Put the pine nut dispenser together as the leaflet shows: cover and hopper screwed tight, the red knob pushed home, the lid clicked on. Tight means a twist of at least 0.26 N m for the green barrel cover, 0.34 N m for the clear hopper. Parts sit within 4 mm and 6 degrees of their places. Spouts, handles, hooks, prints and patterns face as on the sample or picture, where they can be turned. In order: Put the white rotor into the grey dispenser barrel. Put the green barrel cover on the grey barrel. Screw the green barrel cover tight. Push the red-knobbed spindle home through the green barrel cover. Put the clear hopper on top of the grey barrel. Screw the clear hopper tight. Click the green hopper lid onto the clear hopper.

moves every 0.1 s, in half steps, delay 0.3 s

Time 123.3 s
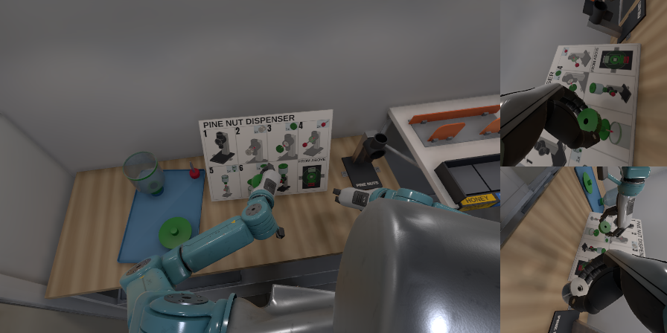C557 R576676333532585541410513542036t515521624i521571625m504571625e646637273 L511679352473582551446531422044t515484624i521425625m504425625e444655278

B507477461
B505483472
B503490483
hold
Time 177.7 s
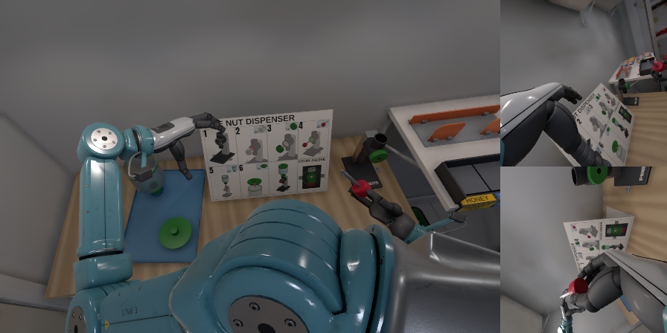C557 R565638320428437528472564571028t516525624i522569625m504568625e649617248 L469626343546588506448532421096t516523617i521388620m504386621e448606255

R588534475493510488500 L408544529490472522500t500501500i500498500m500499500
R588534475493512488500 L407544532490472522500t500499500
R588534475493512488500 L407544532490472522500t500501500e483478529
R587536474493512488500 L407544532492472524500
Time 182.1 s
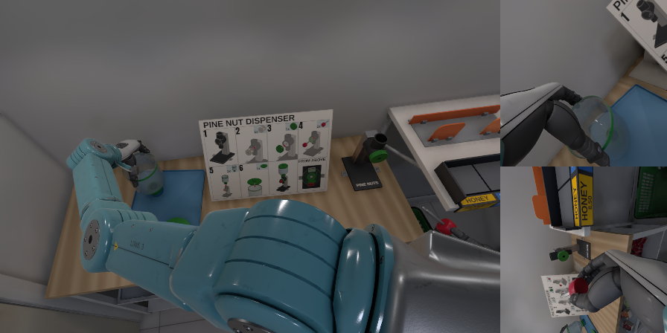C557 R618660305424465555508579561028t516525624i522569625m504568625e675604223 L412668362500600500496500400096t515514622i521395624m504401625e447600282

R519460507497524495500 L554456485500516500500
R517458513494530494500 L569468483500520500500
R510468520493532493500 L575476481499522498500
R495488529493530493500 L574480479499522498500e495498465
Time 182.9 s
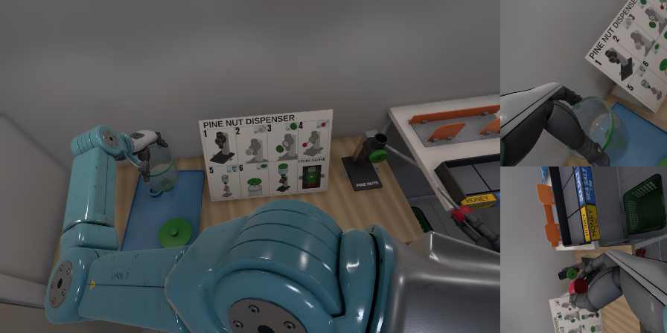C557 R623650309440472575528580552028t516525624i521569625m504568625e672608208 L429653357499600500478500402096t515515622i521395625m504401625e443599265

R445556567484532486500 L579480479499524498500
R445554567485532488500 L579480479500524500500t502478505i499510503
R449550565487530487500 L574480479500522500500
R456546558488526489500 L565482483499518498500
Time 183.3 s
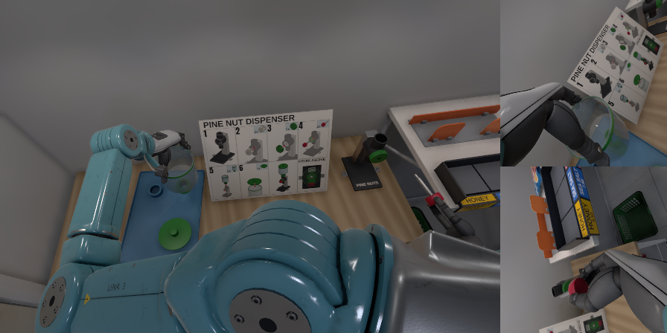C557 R615659324459484590546581535028t517525624i520569625m504568625e659620220 L448648352499600500460500408096t515515622i521395625m504401625e442599260

R464536548490520492500t502531489 L553486486499516498500
R475524532492514495500 L537490491499512498500
R485512517495510496500 L522494493
R494504506 L511496498502502499500t500480505m500506501
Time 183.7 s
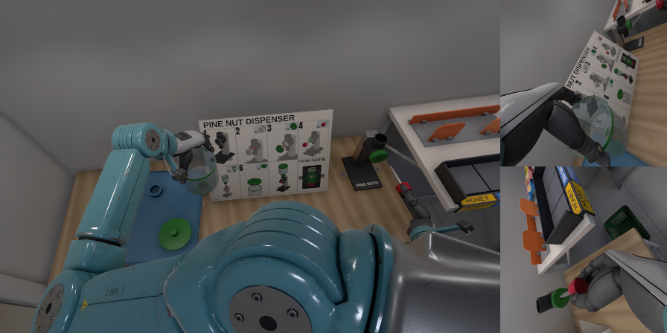C557 R605670338479496598559579516028t517525624i520569625m504568625e637627235 L463644347499600500447499415096t516514622i521395625m504400625e442599257

hold
L500498500
R500500500
hold
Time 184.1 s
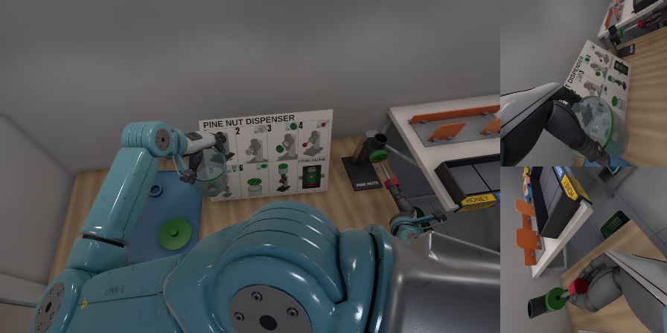C557 R601674343486500599563577509028t516525624i520569625m504568625e628627242 L469643346500600500442500419096t516514623i521395625m504400626e442599257

R500500500
Lt499479505i500510503
Rt501531489
hold
hold
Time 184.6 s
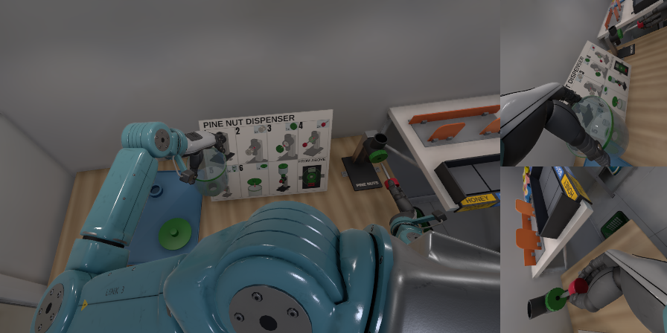C557 R601674343486500599563578509028t516525624i520569625m504568625e628627242 L469643346500600500442500419096t516514622i521395624m504400626e442599257

R499500506
R499500513t503536486i500476491m501488495
R498498523498500501500i500475491m501487495
R496498531t503537485
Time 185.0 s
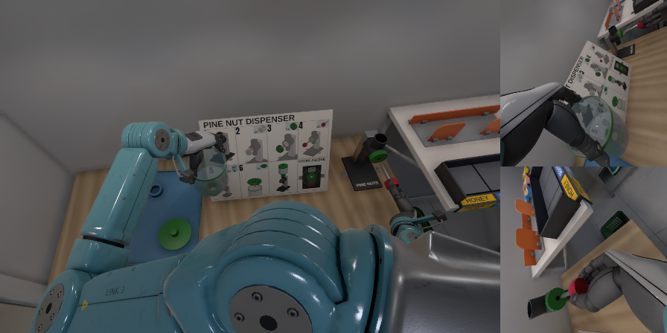C557 R601674343486500599563578509028t515525624i520568625m504568625e628627242 L469643346500600500442500419096t515514622i521395624m504399626e442599257

R494498536
R494500539
R492502540
R494500539499500503500e479478542
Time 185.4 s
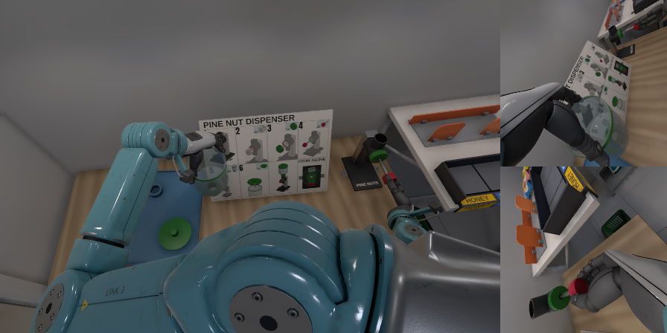C557 R601674348486501599562578508028t514525624i523568625m504568625e626626245 L469643346500600500442500419096t515514622i521395624m504399626e442599257

R495500534498500508500e488478538
R496496538499500513500t506538484i497477491m500488495e493478535
R494496539497500521500e502480529
R496496538496498528500e511482526
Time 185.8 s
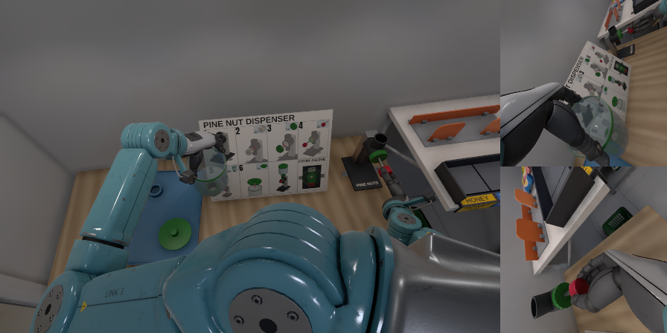C557 R600674354487501599561579508028t513525624i523567625m504568625e621623252 L469643345500600501442500419096t515514622i521395624m504399626e442599257

R495496534494498532500e519482523
R495496529493500535500e521486518
R494498528493500538500e516490511
R495498526494500539500
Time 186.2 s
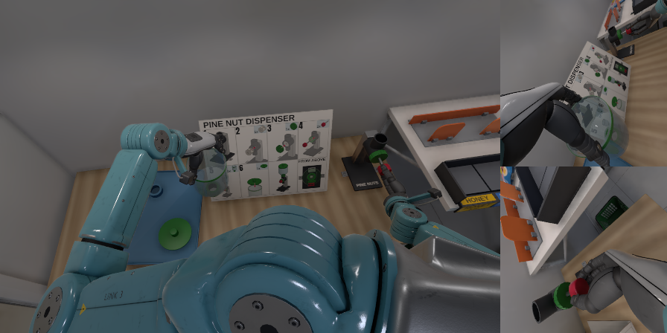C557 R600674357486500599548588506028t513524624i523567625m504567624e624620255 L469643345500600501442500419096t515514622i521395624m504399626e442599257

R495496526494498539500
R495496526493498538500
R495496526494500536500
R494498525494500536500
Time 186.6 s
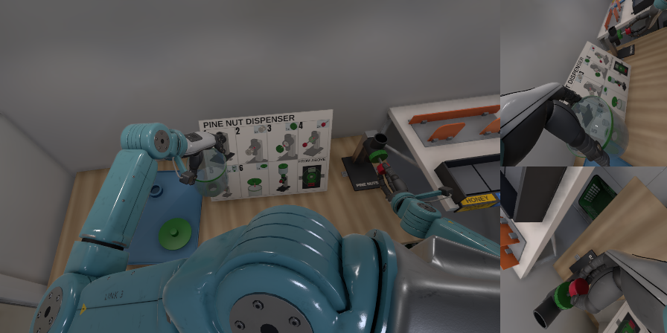C557 R600674357486500599522597503028t513524624i523567625m504567624e630620255 L469643345500600501442500419096t515514622i521395624m504399626e442599257

R494496525494500536500
R494496525493498535500
R494496525495498526500
R494496525497500518500
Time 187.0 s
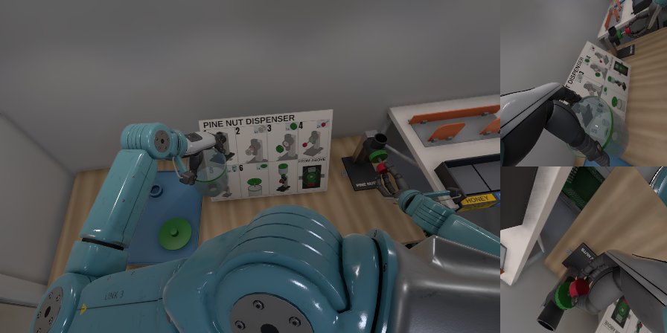C557 R600674358486500599496600499028t511524624i523566624m504568624e634619255 L469643345500600501442500419096t515514622i521395624m504399626e442599257

R493496523499500510500
hold
hold
R493496523501500497500
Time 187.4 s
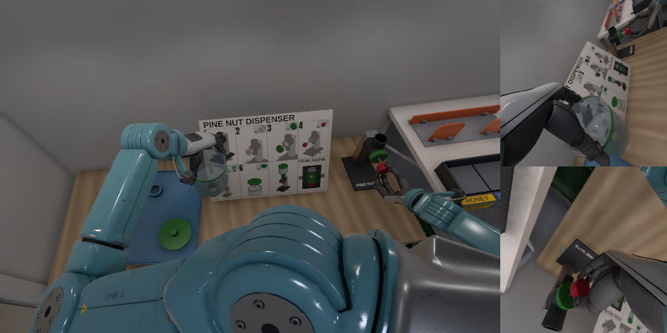C557 R600675358486501599480598497027t508525623i523566624m504568624e638618255 L469643345500600501442500419096t515514622i521395624m504399626e442599257

R492496524501500490500
R492496524502500480500
R492496524504498472500
R494496525505498466500 Li499509502m501507500
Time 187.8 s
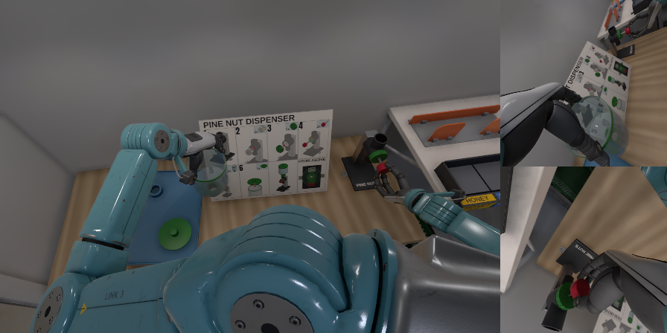C557 R600675358486500599481598497027t508525623i523566624m504568624e638618255 L469643345500600501442500419096t515514622i521395624m504399626e442599257

R494496525505500466500
R494496525504500465500
R495496526506500464500 Lt500482504i499508502
R495496526504500462500
